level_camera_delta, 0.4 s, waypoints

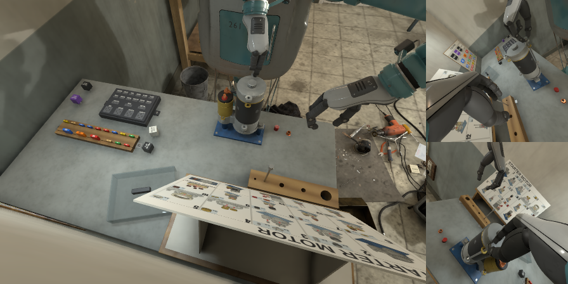R 108 415 497, 0 100 -2, -6 -2 -100, 2, tips 15 35 124, 16 59 126, 7 44 65. L 252 406 297, 0 100 0, 100 0 -2, 36, tips 15 -21 124, 24 -72 125, 6 -72 125. Base. Camera 668, -3 85 52, 100 4 0

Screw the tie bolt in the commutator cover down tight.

R499500500500406500507t500495500i500505500m500500499 L500500500500500500501t500500500i500500500m500500500
